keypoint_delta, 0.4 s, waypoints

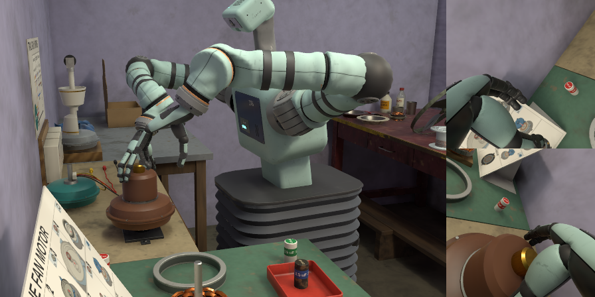R -218 367 1201, -1 100 1, -49 0 -87, 81, tips 13 -19 99, 18 97 100, 4 98 101. L -112 244 876, 0 100 0, 100 0 9, 47, tips 13 -9 104, 20 -69 105, 5 -69 105. Base. Camera 527, 0 24 97, 100 0 0

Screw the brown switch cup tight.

R497500500490500505517500493t500505502i500492504m500491505 L501500500504500499495500499t500500500i500500500m500500500
